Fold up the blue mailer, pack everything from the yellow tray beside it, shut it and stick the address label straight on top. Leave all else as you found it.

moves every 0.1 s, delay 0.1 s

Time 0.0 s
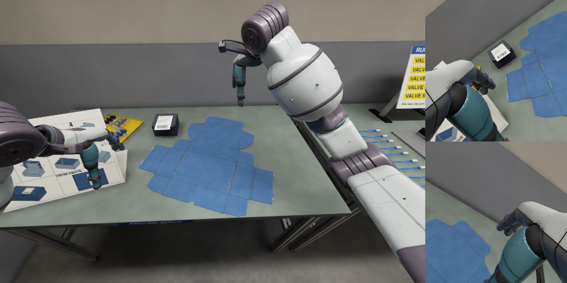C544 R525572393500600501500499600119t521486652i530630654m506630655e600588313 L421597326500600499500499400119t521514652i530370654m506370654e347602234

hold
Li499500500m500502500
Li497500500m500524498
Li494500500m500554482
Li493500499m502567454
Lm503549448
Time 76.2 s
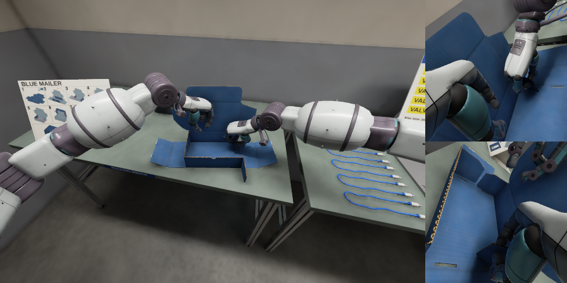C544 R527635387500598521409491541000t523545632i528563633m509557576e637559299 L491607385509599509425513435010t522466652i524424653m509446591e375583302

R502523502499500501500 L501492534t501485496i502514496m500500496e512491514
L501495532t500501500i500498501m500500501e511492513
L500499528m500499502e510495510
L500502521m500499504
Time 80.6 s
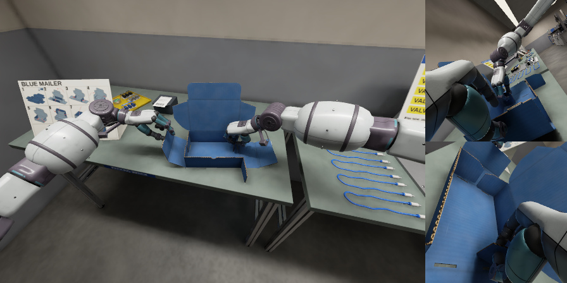C544 R527635388500598522409491541000t523545632i528563634m509557576e637559299 L453613378563578502422563497018t521470654i523416655m509446593e363598277

R502523501 L533488504500500496500e508503509
L534492503500500496500t500497500e511507508
L535497503500500496500t500497499e513510508
L535501504499500496500e515511507
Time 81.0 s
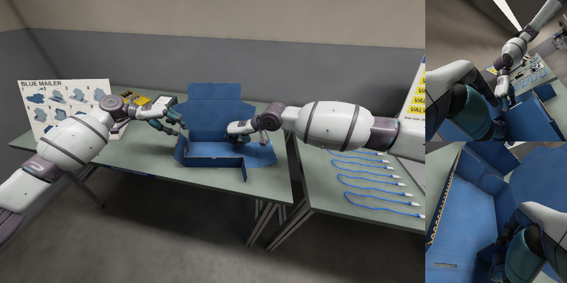C544 R527635387500598522409491541000t523545632i528563634m509557576e638559299 L467606378567575502425567498017t521468654i523416655m509446593e367600281

L535506504499500496500e516512507
L532512504
L525518503
L506516503t500501500
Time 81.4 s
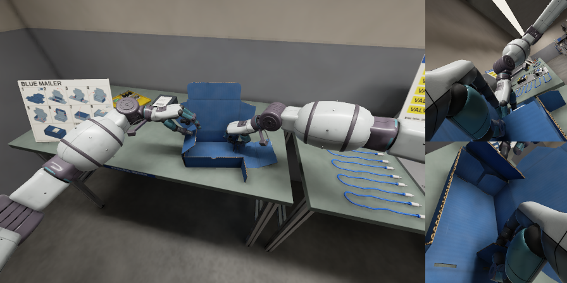C544 R527635387500598522409491541000t523545632i528563634m509557576e637559299 L482607378570571502429570497014t521466653i523416655m509446593e373604285

L488514503t500502500i499499499
L479511504t500506501i499497500
L477511504t501506501i500499500
L479512504t501509501i500497500e492498492
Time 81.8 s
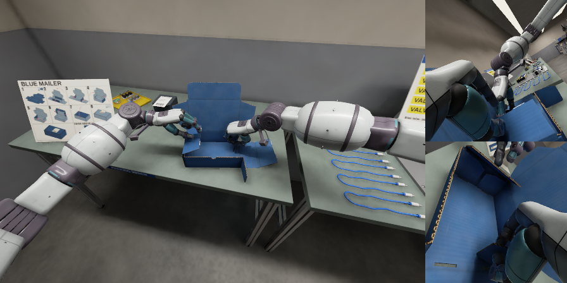C544 R527635388500598522409491541000t523545632i528563634m509557576e638559299 L480612378570571502429570497014t521465652i523416655m509446593e373606283

L483513503t501507501i500499500e493498494
L487516504500500502500t500508501i499500500
L492521504499500504500t500503501i500502500
L498520503499500506500t499499500
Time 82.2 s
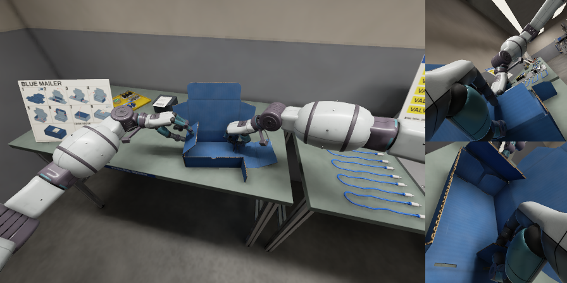C544 R527635388500598522409491541000t523545632i528563634m509557576e638559299 L471617378569572502428569497022t522472653i522413655m509446593e371606280

L502519503499500507500t500489498i501510498m500500497
L504518503500500508500t501481496i503518496m500501496
L505517504500500509500t501481496i503519495
L504513504499501512500t501490498i502511497m500500496
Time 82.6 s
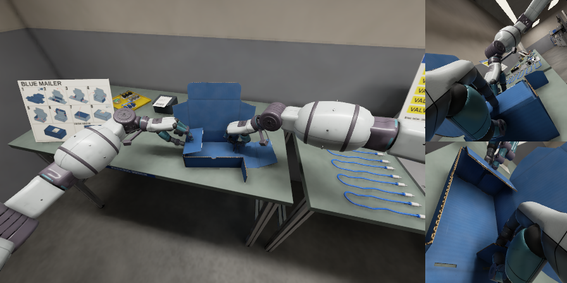C544 R527635388500598522409491541000t523545632i528563634m509557576e637559299 L471623378563578502422563497010t522463652i523418654m509446591e370605281

L505511503499501514500t500500501i500504499m500500496e496482512
L506511503499501514500t500507502i500501500e497481513
L505513503499502515500m500499499
L504513503499502515500i500499500
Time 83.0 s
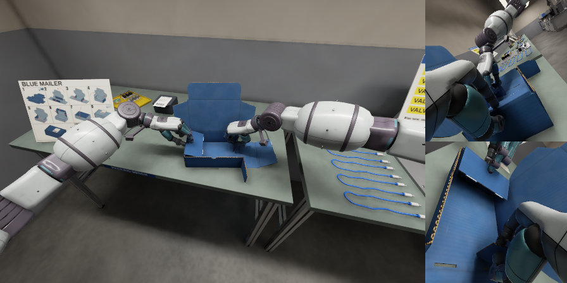C544 R527635388500598522409491541000t523545632i528563634m509557576e637559299 L472626378548588501412548498005t522459652i523421653m509446586e369598285

L503512503499501515500t500501500m500499501
L500509503499501516500t500501500i500501500m500500502
L498507503499501518500t500503500i500500501m500501504
L497506504499500519500t499505501i499499501m500501505
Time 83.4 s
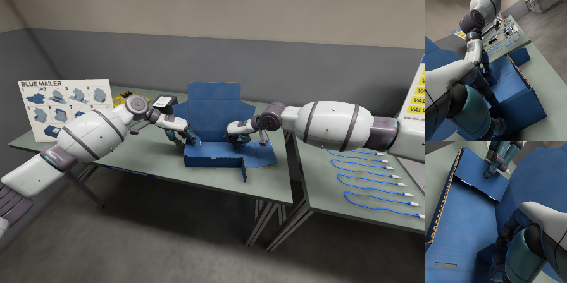C544 R527635388500598522409491541000t523545632i528563634m509557576e637559299 L472628378528596500404528500012t522463652i523417654m509445587e369592291

L496506504500500519500i500500501
L496506504500500518500i500501500m500500503
L496507504500500517500t500501500m500499502e506483515
L496510504499500513500i500505500e505487512
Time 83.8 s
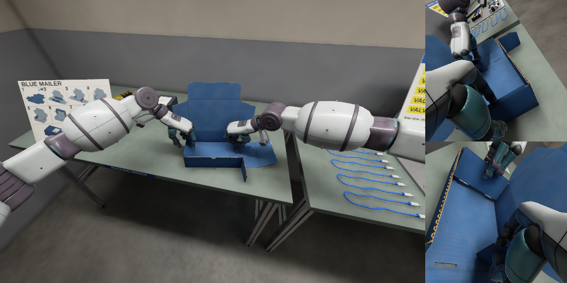C544 R527635388500598522409491541000t523545632i528563634m509557576e637559299 L469629378502600500400502500018t521468653i522412655m509447592e371584297

L496513504499500510500i501507499
L496516504499500509500i501509499
R501523501 L496516504499499509500i501511498
R501519502 L495517504499499508500i501512499
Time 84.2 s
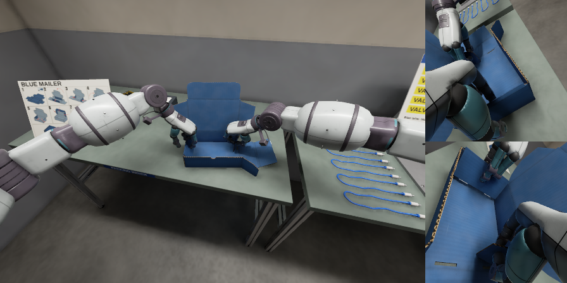C544 R527635388500598522409491541000t523545632i528563634m509557576e637559299 L469630378486599500401486500020t521468653i522410655m509446591e374580303

R501516503 L495517503499500506500i502512498
R500512505 Li502512499m499499504
R500509506 L493516503498500504500i502512498
R500507506 L492517503
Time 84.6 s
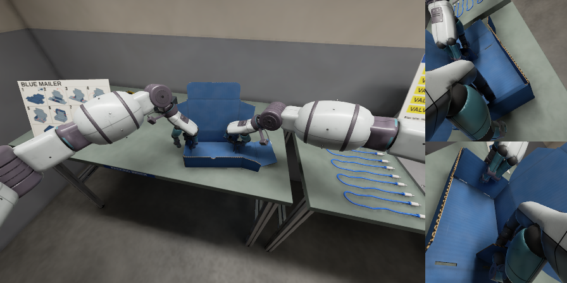C544 R526635388500598521409491541000t523545632i528563634m509557576e637559299 L469631378481598501402481500018t521468653i522413655m509446588e375579303

R501505506 L493517503498499504500i501511498m500499506
L493516502498499504500
L493517501i501508499m500499508
L494518501498500502500
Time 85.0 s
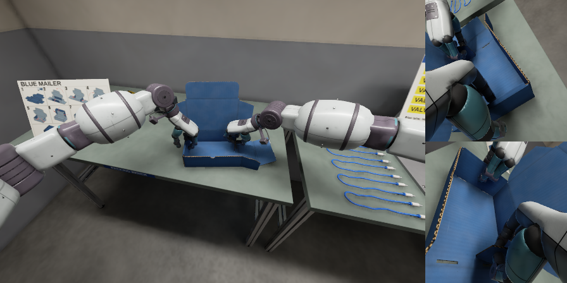C544 R526634388500598521409491540000t522545633i528563635m509557578e637559299 L469632378477597501403477500015t521468653i523418654m509446586e376578304

L494520501498500503500t500499500i500502500m500499510
L494522501t500495500i500498500m500499508
L493523501t500494499i500503499m500499507
R500505504 L493522501t501486497i502512497m499499504
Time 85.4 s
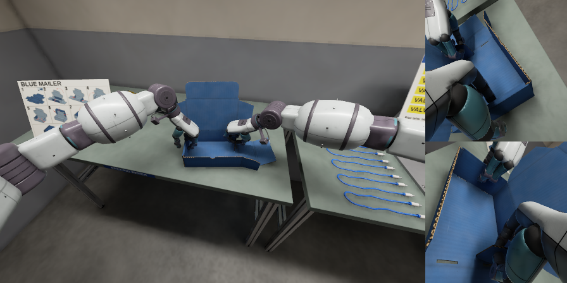C544 R527635388500598521409491540000t522545633i528563635m509557578e637559299 L469632378475597502403475500013t521467653i523420654m509447585e377579305

R500504505 L493521501497499501500t502480494i503521494m500499502
R500503506 Li503520494m500499500
R501502506 Lt501490497i503517495m500499500
Rt505519490i504484488 Lt500499500i501508498m500499499
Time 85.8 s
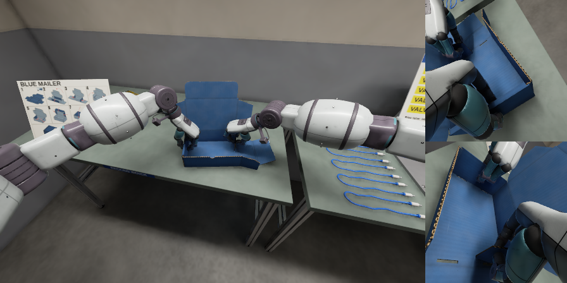C544 R526634389499598521409491540000t522545633i528564635m509557578e636559299 L469634378474597501403474500000t523453650i524427653m509445579e377579304

Lt499503501i500502500m500499499
Lt500504501i500500501
Lt500505501i500498501m500501503
Lt500505501i500497501m500502506
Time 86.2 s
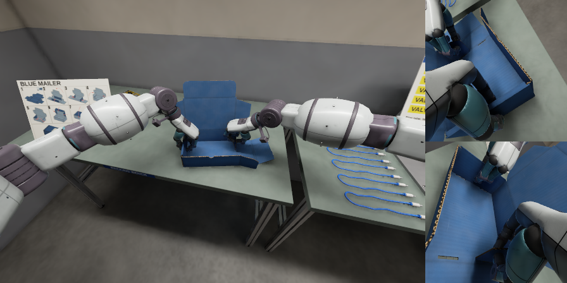C544 R527634389500598521409491540000t521545633i528564636m509557578e636559299 L468635378474596500404474500001t522457651i524427653m509443575e377579304

Lt500501501i500501500m500502508
Lt500493499i501509498m500502509
Lt501484496i502517495m500501508
L496511499t501482494i503519493m500500506
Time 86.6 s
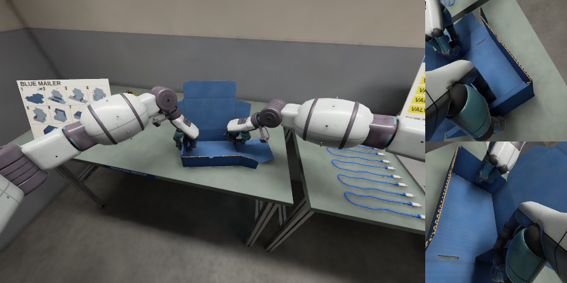C544 R527634389500598521409491540000t521545633i528564636m509557578e636559299 L468635378473596500404473500002t522458652i524426654m509444575e377579304

Lt501487495i503516494m499500504
R499501501500500500500 L499501501500500500500t501489497i502513496
Lm500500504
L499502501
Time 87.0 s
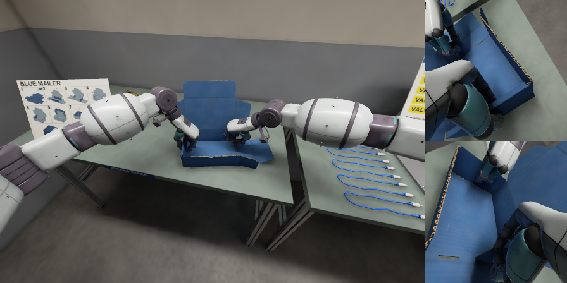C544 R526634389500598521409491540000t521545633i528564636m509557578e636559299 L468635377473596501404473500000t522455651i524428654m509444576e377579304

L499502500t501488496i502515495m500500502
hold
Li503514496
R501501501 L499503500t500494499i501508498m500500501
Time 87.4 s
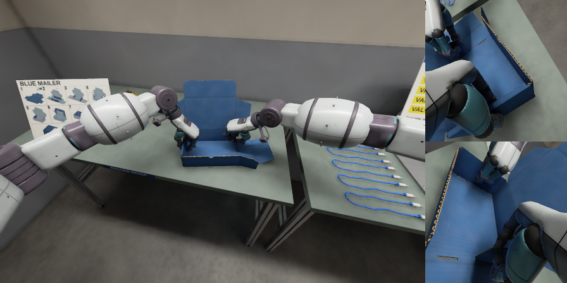C544 R526634389500598521409491539000t521545633i528564636m509556578e636559298 L468635378473596501404473500000t522455652i524429654m509444577e378579304

R501501502 L499504500t500497500i501505499
R501501502 L499505500t500499500i500503499m500500502
R501501502 Lt500500499i500502500m500501503
R500500503 L499506500t500501500i500501500m500501505
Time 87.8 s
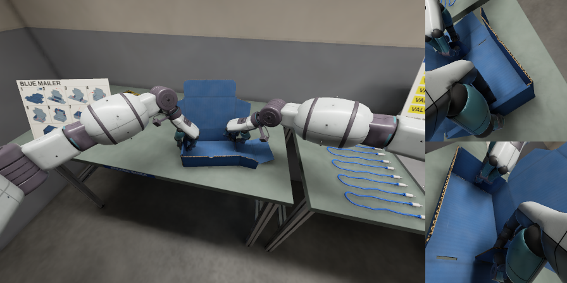C544 R526634389500598521409491540000t521545633i528564636m509556578e636559299 L469635378473596501404473500000t522456653i524429655m509444577e378579304

Li500500499m500501507
R501500503 Li500500499m500501508
L498507500t499500500i500499500m500501509
Lm500501507
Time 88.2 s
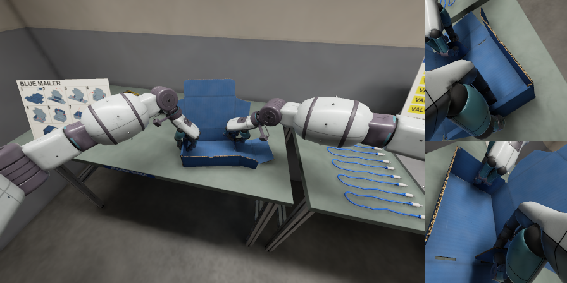C544 R526633390499598521409491540000t521545633i528564636m509556578e636558299 L469636378473596501404473500002t522459653i524428654m509445582e378579304

Lm500501505
L498502501t501500500m500501504
hold
L499502500
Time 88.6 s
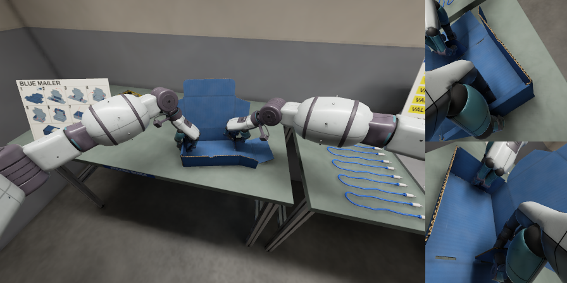C544 R526633390500598521409491540000t521545633i528564636m509556578e636558299 L469637378473596501404473500002t521458653i524427655m509446589e378580304

Lm500500502
Rt508519490 Lt500501500
hold
Li500498500m500500503
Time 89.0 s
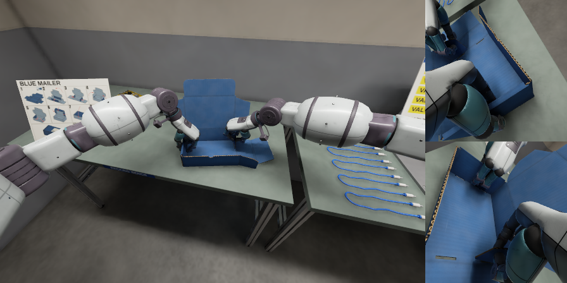C544 R526633390499598521409491540000t521545633i528564636m509556578e636558299 L468637377473596501404473500002t522459653i524427655m509445591e378580304

Li500499500
Lt500496500
hold
L500501500
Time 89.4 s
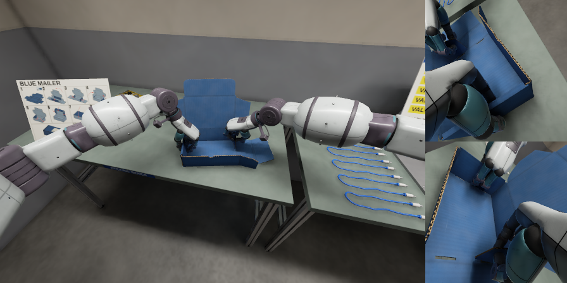C544 R526633390499598521409491540000t521545633i528564636m509556578e636558299 L468637377473596501404473500003t522459653i524425655m509445593e378580304

Lt500499500i500502500
Lt501488496i502513496m500501498
Lt502477491i504524490m500501496
Lt503470487i505528487
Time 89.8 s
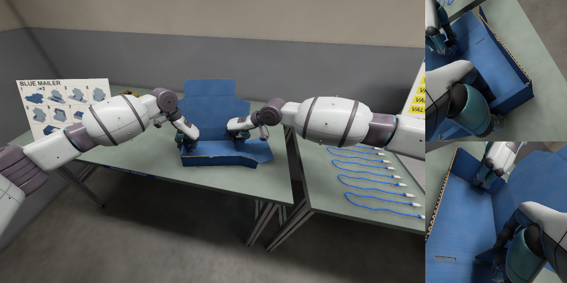C544 R526633390499598521409491540000t521545633i528564636m509556578e636558299 L469637377473596501404473500000t522455653i524429654m509445592e378580304

L500501500t503472488m500500496
L500502500t503472488i504525489m500500496
L500504500m500500496
L499505499m500500496
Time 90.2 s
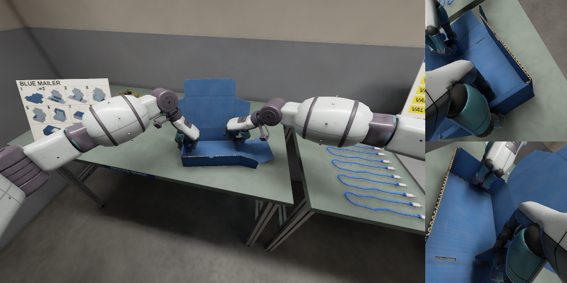C544 R526633390499598521409491540000t521545633i528564636m509556578e636558299 L469637378473596501404473500000t524454652i529430654m509444588e378580304

L499506499m500500496
L499507498
L499508498
Lm500500496
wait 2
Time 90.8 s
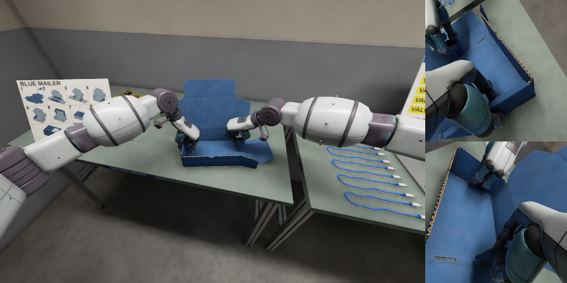C544 R526633390499598521409491540000t521545633i528564636m509556578e636559299 L469638378473596501404473499000t525455652i531431654m509443584e378580304

Rt505513494i502489493
Rt501503499i500497499
Rt500499500i499500500 Lt501471488m500501497
Rt499498500i498501500
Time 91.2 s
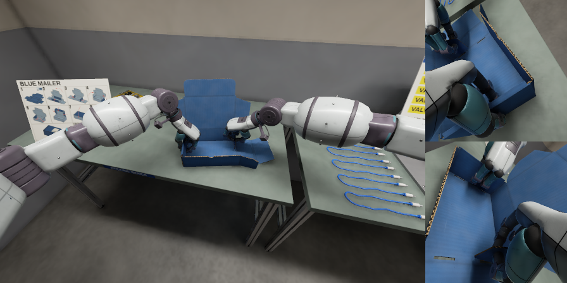C544 R526633390499598521409491540000t522545633i529564636m509556578e636558299 L469638378473596501404473499000t525455652i531431654m509442583e378580304

R500502501i499501500
R500500501t500499499i500502500
R500488501t500496499i499504500
R499475501t502492501i499510500m500499506
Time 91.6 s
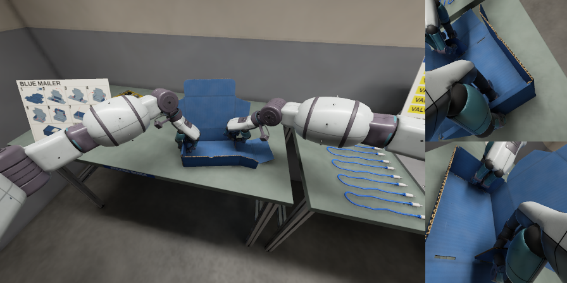C544 R527633390500598521409491540000t521543633i528566636m509556578e636558299 L469638378473596501404473499000t525455653i531431654m508442582e378580304

R498468500t502491500i498513499m500499507 Lt502471488m500501498
R498470497498499500500t503501500i500503499m500501509e503484500
R493477487496495500500t502501500i500502500m500500508
R488484477493491499500t501502500m500500507
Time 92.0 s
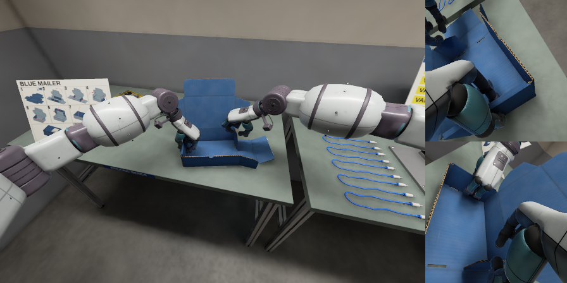C544 R526619389499598520408491539007t523537633i527575635m509555587e637553298 L469638378473596501404473499000t526455653i531431654m508442582e378580304

R485491469491488498500t501500500
R482492465490487498500t500501500
R479495463490487499500t500502500m500500501e492497508 Lt503470488
R476497465491489499500t500502500
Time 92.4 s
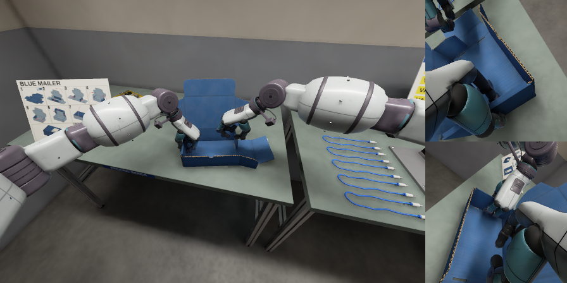C544 R519615374499600508403497523006t524539633i527576636m509555592e636551300 L469638378473596501404473499000t526455653i531431654m508442581e378580304

R470502468494493499500
R465505472496497499500
R461507473e484501514
R461508475e483500514
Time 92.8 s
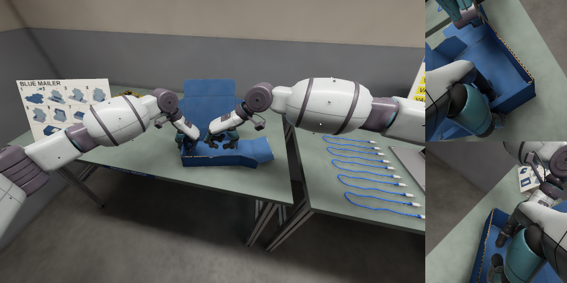C544 R504617358500600500401500514004t524540633i527576636m509555593e630551306 L469638378473596501404473500000t526455653i531431654m508442581e378580304

R463510478e482502514
R466512482e481505514
R471517489e482509512 Lt504470487
R476522495e482512511
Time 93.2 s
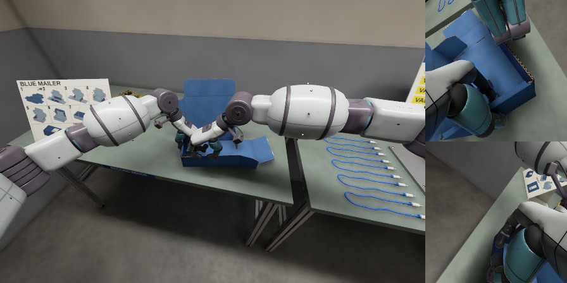C544 R489622350501600500401501514004t524540633i527576636m509555593e621553312 L469638378473596501404473500000t526455653i531431654m508442581e378580304

R478524499e482513510
R480523500
R488514500 Lt499471488i498524488m500502498
hold
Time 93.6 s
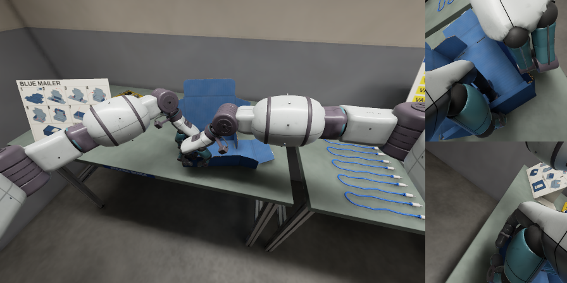C544 R481630350500600500401500514004t524540633i527576636m509554592e615557315 L469638378473596501404473500000t526455653i531431654m508442581e378580304

R500504500
hold
Rm499500501
R500504502
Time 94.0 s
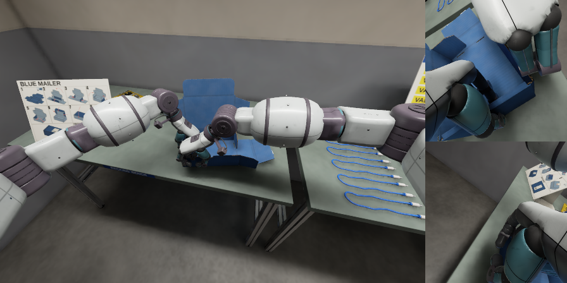C544 R481630350499600500401499514004t524540633i527576636m509554592e615558316 L469638378473596501404473500000t524456653i529432653m508443580e378580304

R500505503
R500505503m500501502
R501505504
R501505505
R500505506
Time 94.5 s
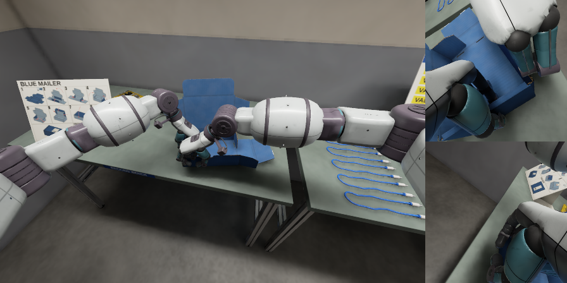C544 R481630351499600501401498514004t524541633i527576636m508554593e614559316 L469638378473596501404473500000t524456653i529432653m508443580e378581304

hold
hold
Rm501501501
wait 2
R502503503m500501501
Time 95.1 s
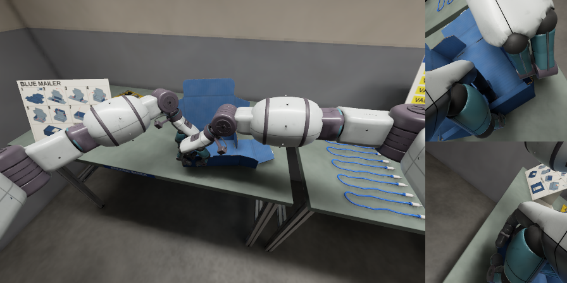C544 R480630352498600501401498514004t524541633i527576636m509554593e614559316 L469638378473596501404473500000t524456653i529432653m508443580e378580304

R503501504
R504501506
R503500507
R502500506
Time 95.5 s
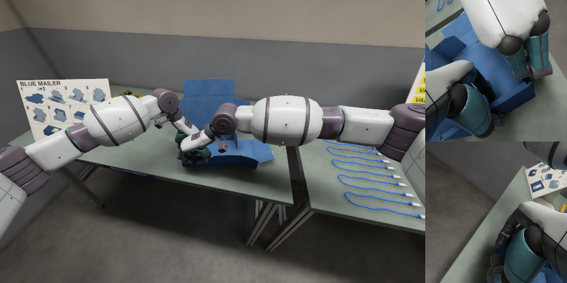C544 R482630353500600500401500514004t524541633i527576636m509555594e614558316 L469638378473596501404473500000t524456653i529432653m508443580e378580304

R500501506
R500501506m500499499
R501501507
R501501507i499501500
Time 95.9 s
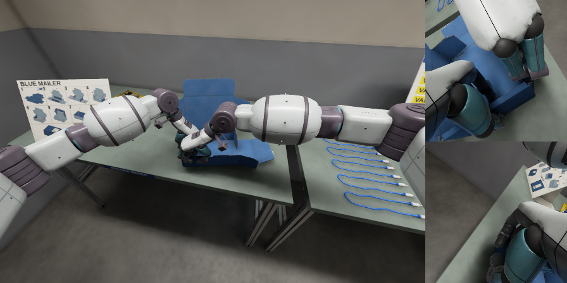C544 R482630354500600500401500513004t524541633i527575635m509555593e614558316 L469638378473596501404473500000t524456653i529432653m508443580e378580304

R501501507500501500500
hold
Ri498501500
hold
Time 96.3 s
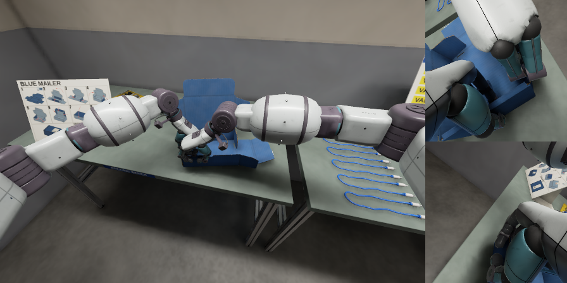C544 R482630355500600501401500513004t524541633i527575635m509554593e614559317 L469638378473596501404473500000t524456653i529432653m508443580e378580305

Ri498502500
hold
hold
R500500506
R500500507
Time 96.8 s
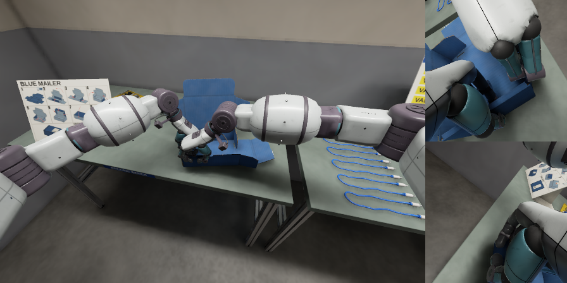C544 R482630355500600501401500512004t524541633i527576635m509554593e614559316 L469638378473596501404473500000t524456653i529432653m508443580e378580305

hold
R501500504t500498500i498504501
R502497499t500495500i498508501
R502494494t500491500i497512500
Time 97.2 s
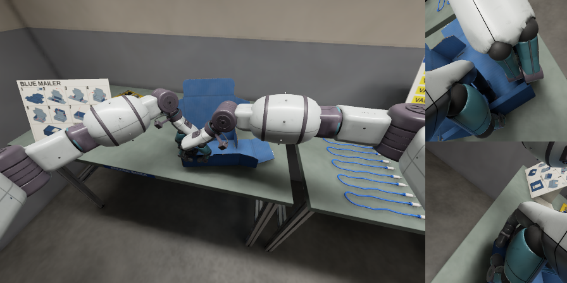C544 R482630355500600501401500513005t524540633i526577635m509554593e613559316 L469638378473596501404473500000t524456653i529432653m508443580e378580304

R501493493501505502500t500489500i496515499e508494496
R500495494502508504500t500489502i498510499
R498496497503511506500t500493501i500504500
R497498499505513507500t500497500i500499500
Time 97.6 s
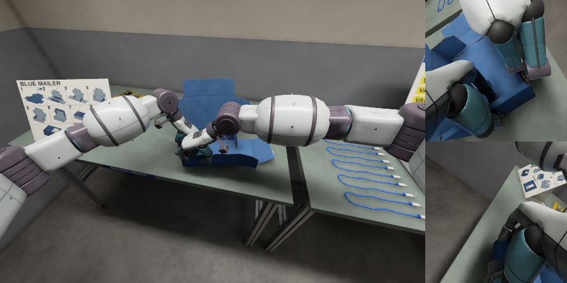C544 R482627352495600504403494524026t524526635i524593635m509554593e618558314 L469638378473596501404473500000t524456653i529432653m508443580e378580304

R496498500506514507500
R495498500506515507500
R495499501506515508500
R496499501506514508500
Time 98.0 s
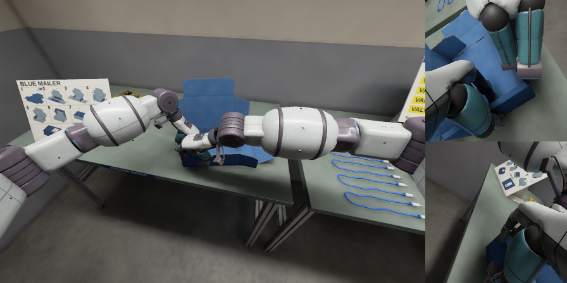C544 R480626353487598513410483541026t524526634i525591635m509554593e621563310 L469638378473596501404473500000t524456653i529432653m508443580e378580304

R496498500506514508500
R495498500506515507500
R495499500507515507500e497536487
R494499500507515507500
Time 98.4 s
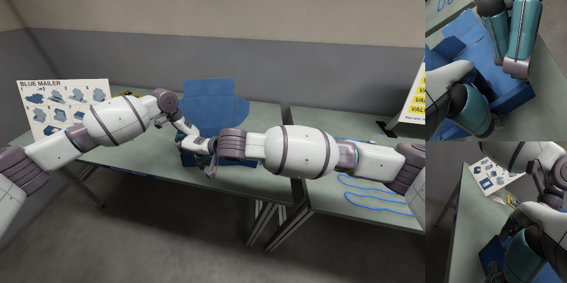C544 R478624353480595524424469557026t524526634i525591635m509554593e623578304 L469638378473596501404473500000t524456653i529432653m508443580e378580304

R494499500507515508500
R494499500507515508500
R495500500506515507500
R494500501506514507500
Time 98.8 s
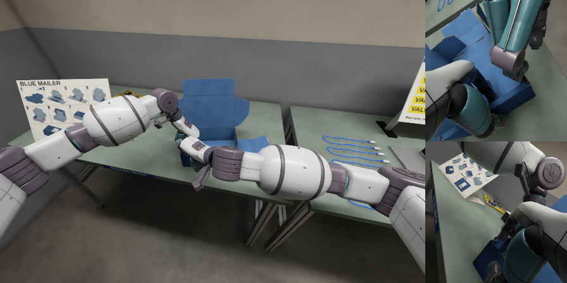C544 R475623353475589537443455569026t524526634i525591635m509554593e620593298 L469638378473596501404473500000t524456653i529432653m508443580e378580304

R494500501506513506500
R495502502506512505500e482527491
R494504505504509504500e485519495 Li500523490
R494507507502505502500
